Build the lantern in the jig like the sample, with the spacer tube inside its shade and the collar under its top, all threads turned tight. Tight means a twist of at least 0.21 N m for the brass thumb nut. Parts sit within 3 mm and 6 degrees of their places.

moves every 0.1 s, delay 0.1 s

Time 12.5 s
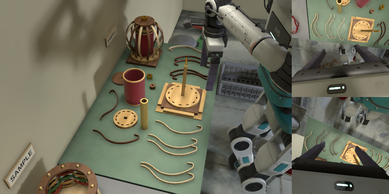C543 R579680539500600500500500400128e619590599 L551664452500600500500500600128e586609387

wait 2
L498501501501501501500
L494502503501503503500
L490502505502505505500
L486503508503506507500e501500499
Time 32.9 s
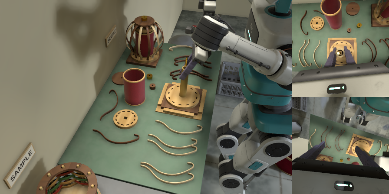C543 R566678548500600500487500401128e596620616 L537702502458591506513500599030e543609433

hold
hold
hold
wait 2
L500492500
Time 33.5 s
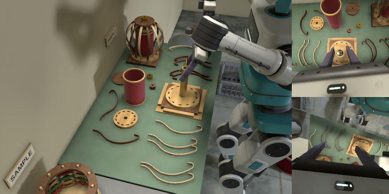C543 R566678548500600499487499401128e596620616 L537702502458591506513500599049e543609434

L499480500
L500467499
L500456500500500498500
R494501497500500501500 L500450500
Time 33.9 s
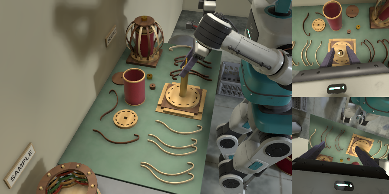C543 R566678548500600499487499401128e596620616 L537692502459591506513500599049e546603429

R483502492500500503500 L501449499499500497500
R471504485501500505500 L501451493499500496500e513483484
R461505480501500506500 L501455483499500495500
R455505477501500508500 L501467469499500494500
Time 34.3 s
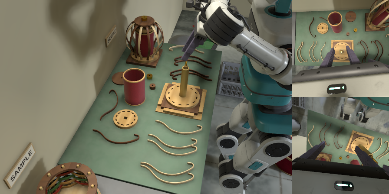C543 R557680543495600500487500401128e588618611 L537670500463593505513500599049e551596421

R453506476501500508500e472494475 L502485457499500493500
R453506476501500508500 L502499450499499492500
R453505477501500509500 L502506448499499492500
R453505477501500509500 L502509449498500493500e512518453
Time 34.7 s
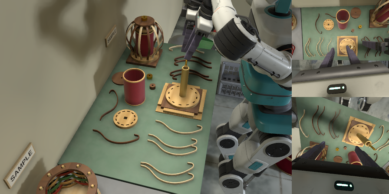C543 R534682532483598503487500401128e575616599 L538664478475597504513499599049e555602400

R452505477501500509500 L502509449498500493500e516518456
R453505477501500509500 L503509449498500493500e519521457
R453505476501500509500 L502510448498500493500e520524460
R453505476501500509500 L502509449498500493500e522524463
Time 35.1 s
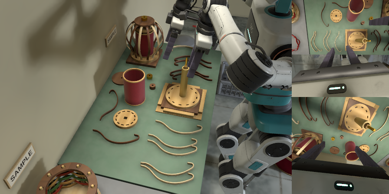C543 R515684523472596504486501401128e565617586 L539668458484599503514499599049e563612380

R452505477500500509500 L502509449499500492500e525524466
R452504477500499509500 L502509450499500493500
R453504477501499509500 L502508452498499494500
R456508478501500509500 L502506461498499495500
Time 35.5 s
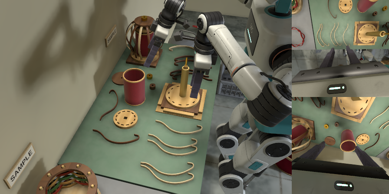C543 R495686513461592505487500401128e558620572 L539672436495600502514499599049e574623366

R459514480501500509500 L501504474499500496500
R469518486501500507500 L500502486499500498500
R485518493500500505500 L500501495
R495514499 L500500499499500500500
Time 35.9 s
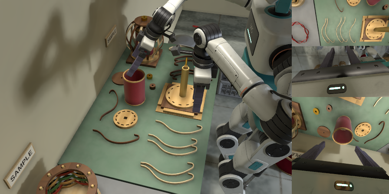C543 R480693505452587507487501401128e554626562 L540673425500600501513499599049e578626363

hold
hold
hold
hold
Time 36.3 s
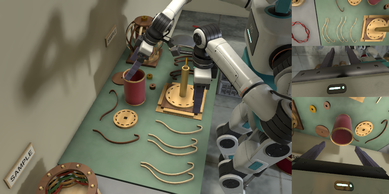C543 R479695505450587507487500401128e554626563 L540673425500600500513500599049e578626363

hold
R500494500
R500490500
R500498500
R500508500
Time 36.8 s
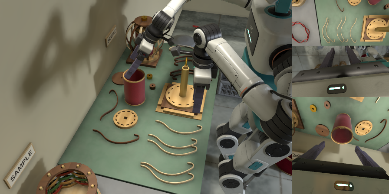C543 R479694505450587507487500401128e554626563 L540673425500600500513500599049e578626363

R500508500
hold
hold
hold
hold
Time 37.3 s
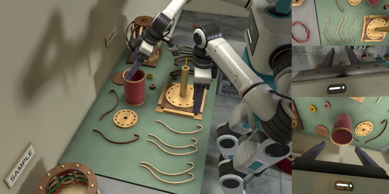C543 R479695505450587507487500401128e554626563 L540673425500600500513500599049e578626363

R500495500
R500491500
R500497500
R500507500
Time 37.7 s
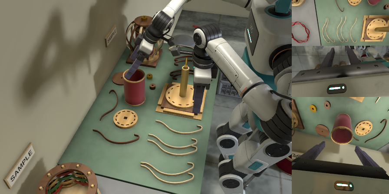C543 R479693505450587507487500401128e554626563 L540673425500600500513500599049e578626363

R500508500
hold
hold
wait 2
R500494500
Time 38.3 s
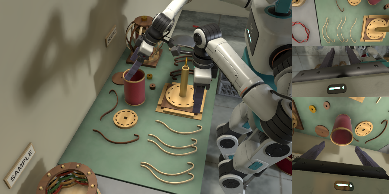C543 R479695505450587507487500401128e554627563 L540673425500600500513500599049e578626363

R500490500
R500497501
R500508501
R500509500
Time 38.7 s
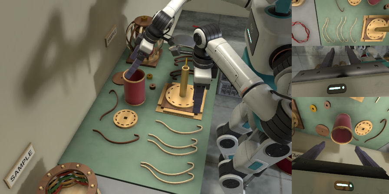C543 R479695506450587507487500401128e554626563 L540673425500600500513500599049e578626363

hold
hold
hold
hold
R500494500
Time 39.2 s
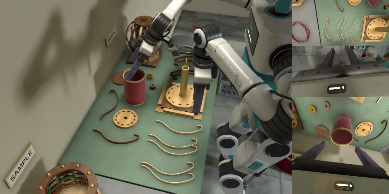C543 R479696505450587507487500401128e554627563 L540673425500600500513500599049e578626363

R500489500
R499497500
R500508500
R500508500
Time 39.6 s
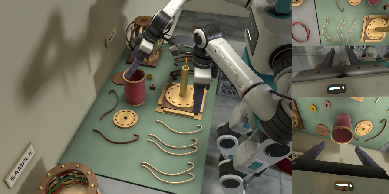C543 R479695505450587507487500401128e554626563 L540673425500600500513500599049e578626363

hold
R500500500
hold
hold
R500494500
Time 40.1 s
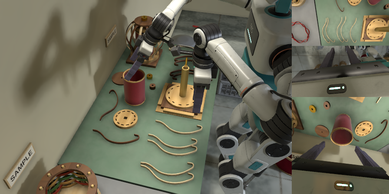C543 R479695505450587507487500401128e554627563 L540673425500600500513500599049e578626363

R500490500
R500498500
R500508500
R500508500
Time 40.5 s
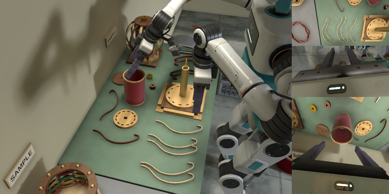C543 R479694505450587507487500401128e554626563 L540673425500600500513500599049e578626363

hold
hold
hold
hold
R500494500
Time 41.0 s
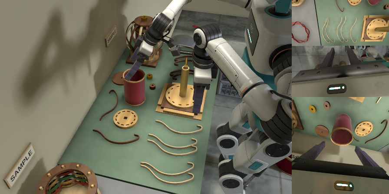C543 R479695505450587507487500401128e554627563 L540673425500600500513500599049e578626363

R500490500
R500497500
R500508501
hold
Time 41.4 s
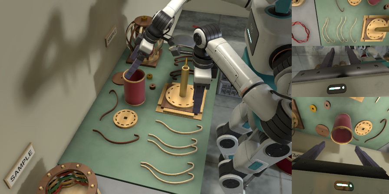C543 R479694505450587507487500401128e554626563 L540673425500600500513500599049e578626363

R500503500
hold
hold
hold
R500494500
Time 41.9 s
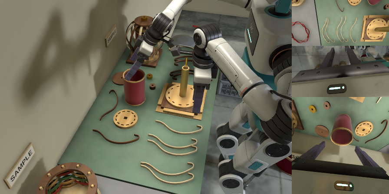C543 R479695505451587507487500401128e554627563 L540673425500600500513500599049e578626363

R500490500
R500497500
R500507500
R500508500
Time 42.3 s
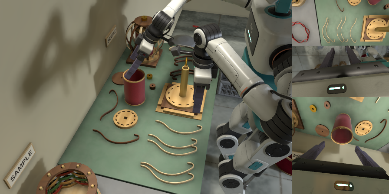C543 R479695505450587507487500401128e554626563 L540673425500600500513500599049e578626363

hold
hold
hold
hold
R499494500
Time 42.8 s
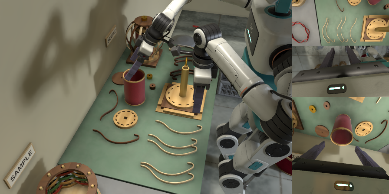C543 R479695505450587507487500401128e554627563 L540673425500600500513500599049e578626363

R500490500
R500498500
R500508500
R500508500
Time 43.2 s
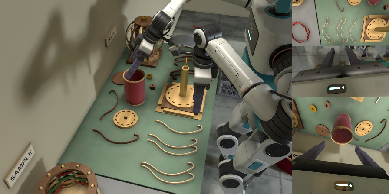C543 R479695505451587507487500401128e554626563 L540673425500600500513500599049e578626363

R500503500
hold
hold
hold
R500494500
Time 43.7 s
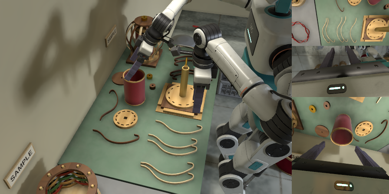C543 R479695505451587507487500401128e554627563 L540673425500600500513500599049e578626363

R500490500
R500497500
R500507500
R500508500
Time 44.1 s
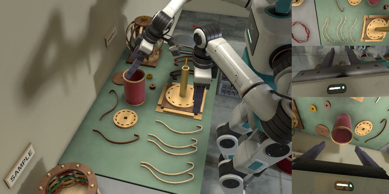C543 R479695505450587507487500401128e554626563 L540673425500600500513500599049e578626363

hold
hold
hold
hold
R500494500
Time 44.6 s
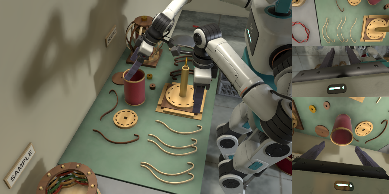C543 R479696505450587507487500401128e554627563 L540673425500600500513500599049e578626363

R500490500
R500497500
R500508500
hold
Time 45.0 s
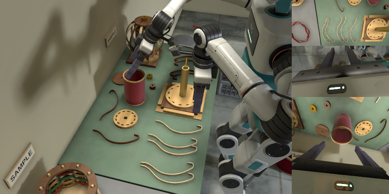C543 R479695505451587507487500401128e554626563 L540673425500600500513500599049e578626363

R500503500
hold
hold
hold
R500494500
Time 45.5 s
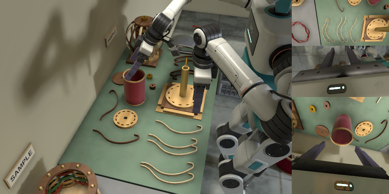C543 R479695505451587507487500401128e554627563 L540673425500600500513500599049e578626363

R500490500
R500497500
R500508500
R499508500
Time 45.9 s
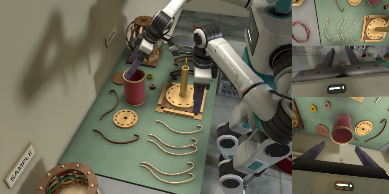C543 R479695505451587507487500401128e554627563 L540673425500600500513500599049e578626363

R500503500
hold
hold
hold
R499494500
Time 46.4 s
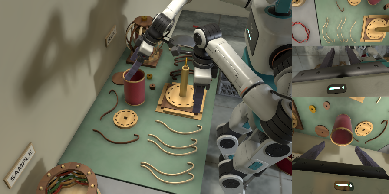C543 R479696505450587507487500401128e554627563 L540673425500600500513500599049e578626363

R500490500
R500497500
R500507500
R500508500
